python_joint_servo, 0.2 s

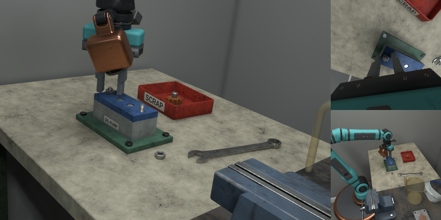R joints -13 -25 130 0 75 153, 386 73 75, 0 0 -100, 64 -76 0, 30. Camera -76 -586 339, 64 68 -35, 75 -65 11
arm.servo_j([-0.221, -0.433, 2.269, -0.002, 1.305, 2.662])
arm.gripper.move(0.030)

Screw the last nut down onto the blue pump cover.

arm.servo_j([-0.222, -0.436, 2.258, -0.002, 1.320, 2.655])
